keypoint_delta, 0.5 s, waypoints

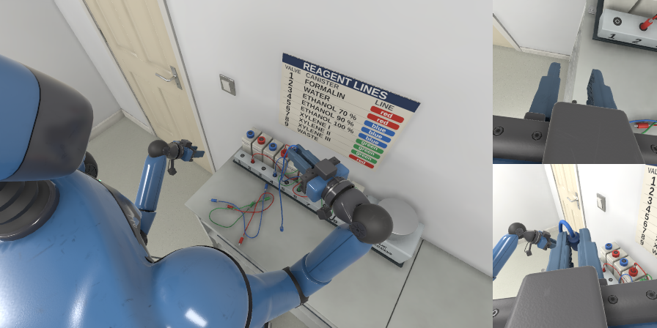R 90 489 367, -52 10 85, 85 0 52, 12. L -267 860 674, 41 74 52, 78 0 -62, 34. Base. Camera 1065, -5 82 57, 100 6 0

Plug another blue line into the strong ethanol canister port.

R522604466516513510497514496 L500500500 B500500500
